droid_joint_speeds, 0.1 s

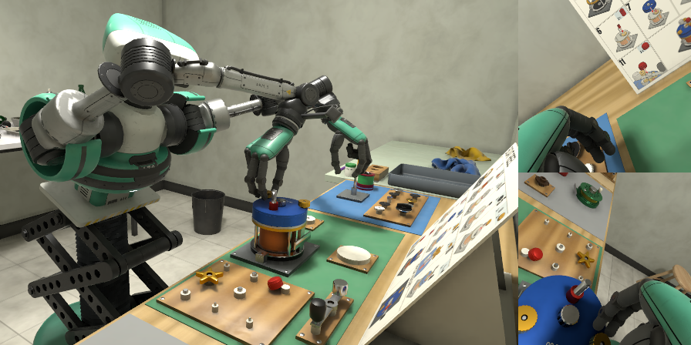R joints 147 -4 -118 66 122 -115 159, 549 -12 118, -1 0 -100, -23 -97 0, 25, tips 14 26 124, 23 66 125, 6 67 125, -10 42 56, -22 41 52. L joints 139 58 -101 103 77 -75 53, 637 235 132, 0 0 -100, -100 -9 0, 29, tips 15 -24 124, 24 -69 125, 6 -69 125, -10 -40 66, -22 -40 59. Torso joints 69. Base. Camera 923 -683 356, -49 83 -25, 85 52 5

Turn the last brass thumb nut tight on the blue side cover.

[0.20, 0.46, 0.32, 1.11, -0.99, 0.57, -1.39, 0.73, 0.000, 0.000, 0.000, 0.000, 0.000, 0.000, 0.000, 0.000, 0.000, 0.000, -0.011, 0.035, 0.001, -0.004, 0.033, 0.00, 0.01, 0.00, 0.00, 0.00, 0.00, 0.00, 0.69, 0.000, 0.000, 0.000, 0.000, 0.000, 0.000, 0.000, 0.000, 0.000, 0.000, 0.000, 0.000, 0.000, 0.000, 0.000, 0.000, 0.000, 0.000, 0.00]
